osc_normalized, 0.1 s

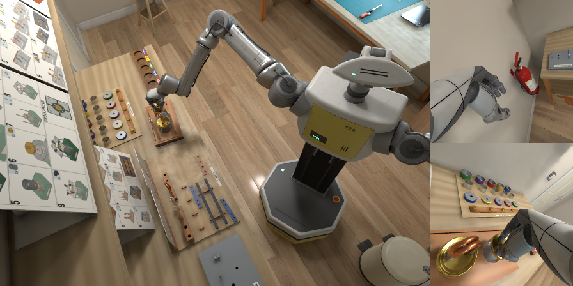R 288 -821 950, -2 0 -100, 25 -97 0, 3, tips 16 36 134, 17 63 136, 7 48 70, -11 45 62. L 426 361 1255, 0 0 -100, -96 -26 0, 35, tips 14 -25 134, 26 -77 136, 7 -77 135, -11 -43 71. Base. Camera 799 19 2061, -38 -36 -85, -57 81 -8

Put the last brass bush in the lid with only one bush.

[0.000, 0.000, 0.000, 0.000, 0.000, 0.000, 1.00, 0.000, -0.006, 0.000, 0.000, 0.012, 0.000, 0.000, 0.000, 0.000, 0.000, 0.000, 0.000, 0.000, 0.000, 0.000, 0.000, 0.000, 0.000, 0.32, 0.000, 0.000, 0.000, 0.000, 0.000, 0.000, 0.000, 0.000, 0.000, 0.000, 0.000, 0.000, 0.000, 0.000, 0.000]
